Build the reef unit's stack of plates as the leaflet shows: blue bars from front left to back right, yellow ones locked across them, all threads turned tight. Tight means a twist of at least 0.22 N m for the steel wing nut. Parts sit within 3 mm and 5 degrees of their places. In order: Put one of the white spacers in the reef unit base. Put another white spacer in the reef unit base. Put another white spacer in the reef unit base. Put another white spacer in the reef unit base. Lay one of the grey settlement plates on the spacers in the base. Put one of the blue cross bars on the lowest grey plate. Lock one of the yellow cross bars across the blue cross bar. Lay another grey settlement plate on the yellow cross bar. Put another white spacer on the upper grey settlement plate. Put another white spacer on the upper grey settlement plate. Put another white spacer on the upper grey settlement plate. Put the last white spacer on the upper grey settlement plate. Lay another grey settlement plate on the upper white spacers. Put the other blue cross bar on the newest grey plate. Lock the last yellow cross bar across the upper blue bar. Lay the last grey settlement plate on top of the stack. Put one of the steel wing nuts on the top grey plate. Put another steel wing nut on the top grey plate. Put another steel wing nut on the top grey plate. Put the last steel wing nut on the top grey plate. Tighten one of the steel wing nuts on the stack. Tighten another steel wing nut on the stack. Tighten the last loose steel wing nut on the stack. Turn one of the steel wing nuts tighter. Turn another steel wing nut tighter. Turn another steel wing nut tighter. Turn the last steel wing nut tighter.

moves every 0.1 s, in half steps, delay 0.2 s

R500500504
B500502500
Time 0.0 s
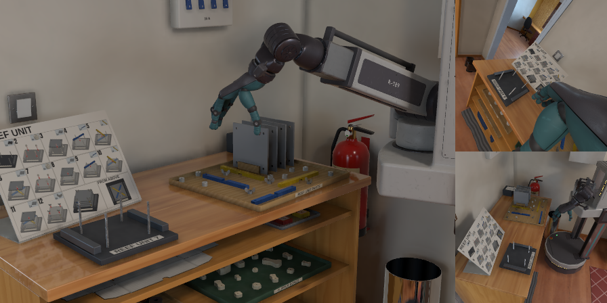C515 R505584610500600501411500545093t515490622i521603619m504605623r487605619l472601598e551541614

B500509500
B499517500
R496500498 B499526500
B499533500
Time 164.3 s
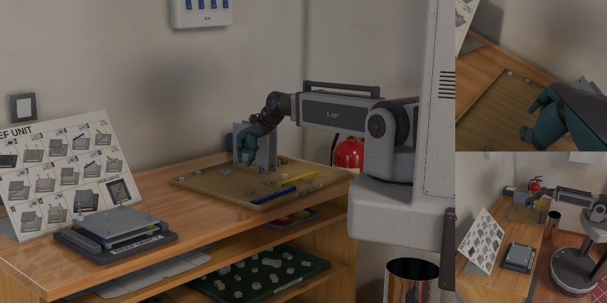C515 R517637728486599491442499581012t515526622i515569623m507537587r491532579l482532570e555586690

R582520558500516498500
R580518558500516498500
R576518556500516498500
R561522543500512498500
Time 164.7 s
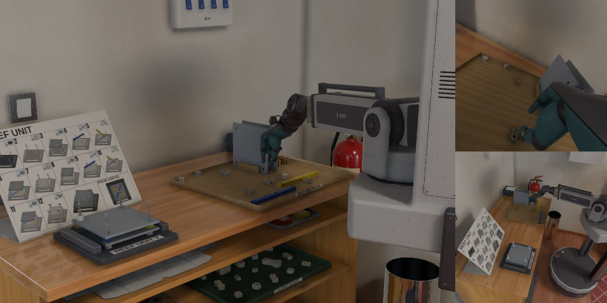C515 R536642740485599492452500588012t515526622i515569623m507537587r491532579l482532570e568590698

R536528525502506498500
R513526511502504498500
R502514504500502498500
hold
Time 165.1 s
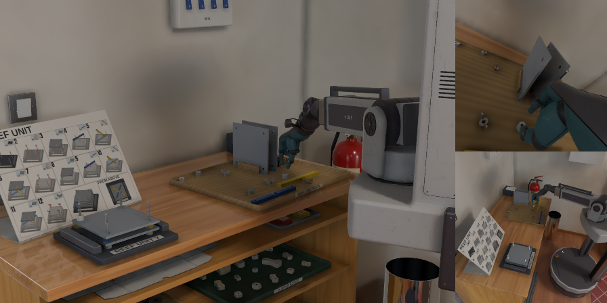C515 R549647750485599494460500592012t515526622i515569623m507537587r491532579l482532570e577594705

hold
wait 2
R496500500
R494500500
hold
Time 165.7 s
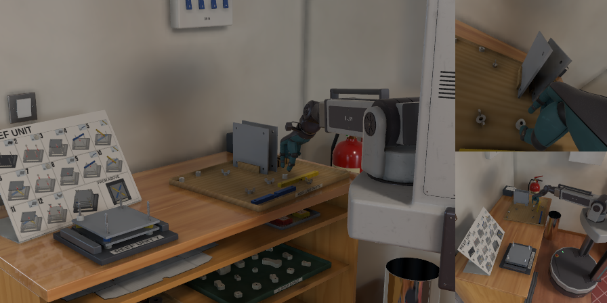C515 R550648750486599494461500592012t515526622i515569623m507537587r491532579l482532570e577595705

R498500500
hold
hold
R498514500
R498528498
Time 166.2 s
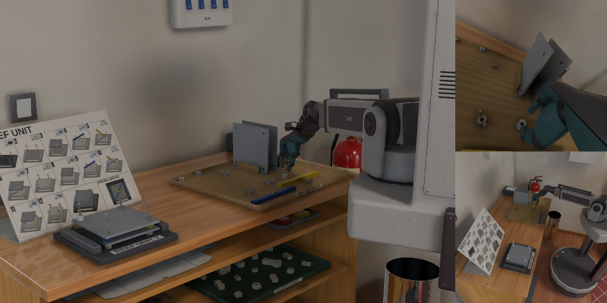C515 R550648750486599494461500592012t515526622i515569623m507537587r491532579l482532570e577595705

R498532498
R498528500500500498500
R498516500
R498506500
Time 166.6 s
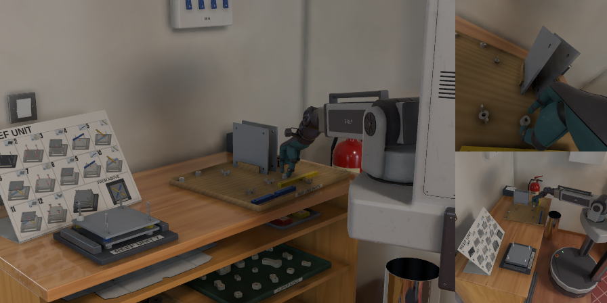C515 R550653749486599494461500592012t515526622i515569623m507537587r491532579l482532570e577599705

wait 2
Rt500503500i500499500
Rt500506500i500496500
R498502502i501495500
Rt500505500i501495500
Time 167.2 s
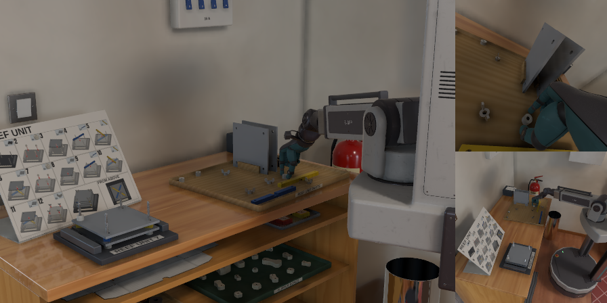C515 R550655749487599494461500592010t515528622i515568623m507537587r491532579l482532570e576600705

Rt500505500i501495500
Rt500505500i500495499
Rt500501499i500499500
Rt500505498i500495499m500499499r500499498l500500499
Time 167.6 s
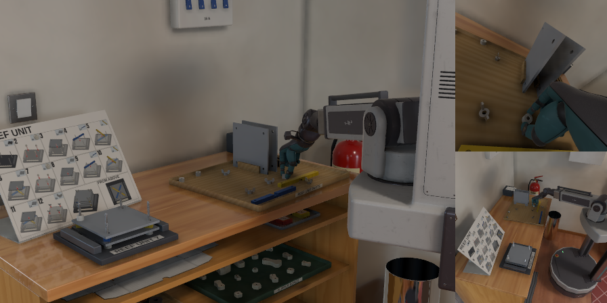C515 R549655749487599494461500592002t515533623i516563622m507537587r491532579l482532570e576601705

Rt501509496i502490498m500498496r500499496l501499497
Rt501512496i502487497l502499496
Rm500498496r500499496l502499496
Rt501513495m500498496r500499496l502500496
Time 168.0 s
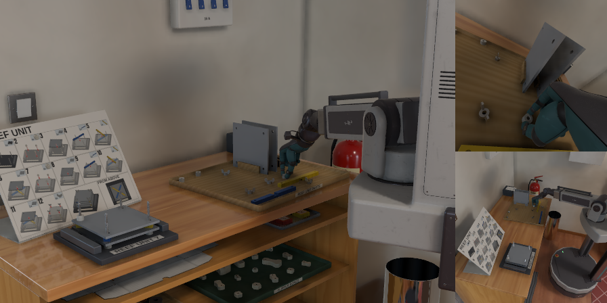C515 R549655749487599494461500592000t515534622i516561622m507535584r491531576l482532568e576601705

Rm500498496r500499496l501499496
R500502500m500499496r500499496l501499496
Rm500499496r500499496l501499496
R498502500m500499496r500499496
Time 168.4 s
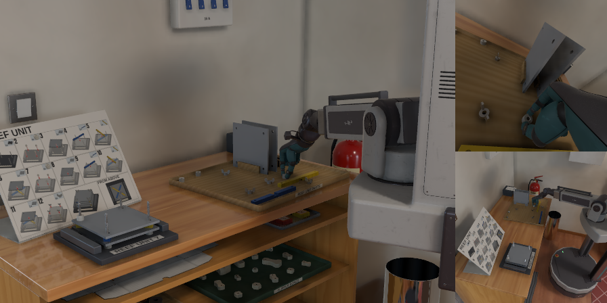C515 R549655749487599494461500592000t515534622i516560622m507533580r492530573l484531563e576601705

Rm500499496r500499496l500500498
Rt502513496m500499496r500499496
hold
R496498500m500500497r500500496l500501499
R490482497500498500500
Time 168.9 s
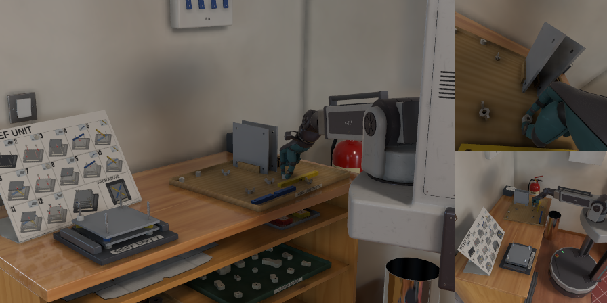C515 R550656749487599494461500592000t515534622i516560622m507532574r492528568l483530559e576601705

R479466490500496500500
R452464470500492500500m500501498r500501497l501500500
R423470454500488500500
R408474445500484500500
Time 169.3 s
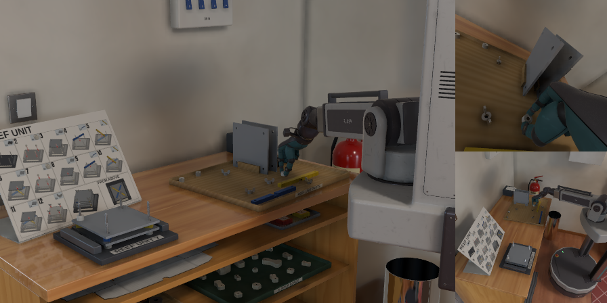C515 R548652748487599494459500591000t515534622i516560622m507532571r492528565l483531557e575597704

R408474443500484502500
R408472443498484502500
R408474445498482502500
R408474445500482502500
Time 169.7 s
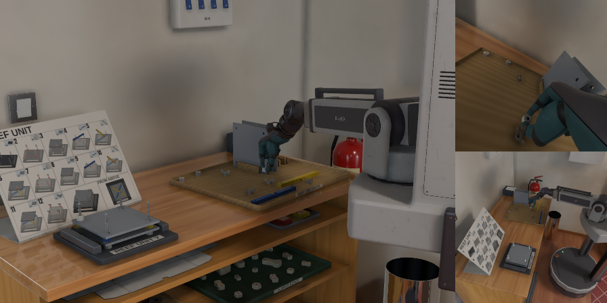C515 R530645737488599493450500587000t515534622i516560622m507533570r492529564l483531556e563592696

R406474441500482502500
R408476439500484502500
R410478439498484502500
R410478437498482502500
